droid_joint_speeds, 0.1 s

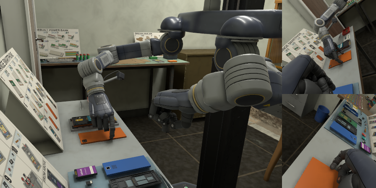R joints 21 78 -90 81 104 -60 -36, 443 53 11, -10 0 -99, -1 100 0, 39, tips 15 10 119, 15 84 118, 6 44 65, -9 41 58, -21 40 53. L joints 94 69 -69 98 124 -89 -62, 367 315 138, 12 -32 -94, -33 88 -34, 0, tips 21 -44 80, 17 -48 124, 6 -44 75, -10 -40 66, -22 -39 60. Torso joints 467. Base. Camera 611 757 380, -36 -88 -30, -93 36 3

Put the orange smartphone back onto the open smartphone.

[0.00, 0.02, 0.02, 0.01, 0.01, -0.02, 0.01, 0.75, 0.000, 0.000, 0.000, 0.000, 0.000, 0.000, 0.000, 0.000, 0.000, -0.004, 0.008, -0.012, -0.002, 0.006, -0.009, 0.00, 0.00, 0.00, 0.00, 0.00, 0.00, 0.00, 1.00, 0.000, 0.000, 0.000, 0.000, 0.000, 0.000, 0.000, 0.000, 0.000, 0.000, 0.000, 0.000, 0.000, 0.000, 0.000, 0.000, 0.000, 0.000, 0.00]
